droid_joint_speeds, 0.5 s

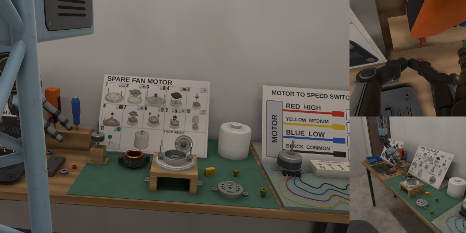R joints -23 70 9 101 -110 25 -129, 684 268 867, 37 -11 -92, -17 -98 6, 0, tips 0 -12 174, 30 102 173, 0 10 176, -30 103 173. Torso joints 795. Base. Camera -286 -278 1285, 95 6 -32, 9 -99 6

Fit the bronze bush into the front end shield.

[0.17, -0.35, -0.02, 0.40, 0.06, 0.01, 0.15, 1.00, 0.000, 0.000, 0.000, 0.000, -0.007, 0.003, 0.000, -0.003, 0.000, 0.000, 0.000, 0.000, 0.000, 0.000, 0.000, 0.000]
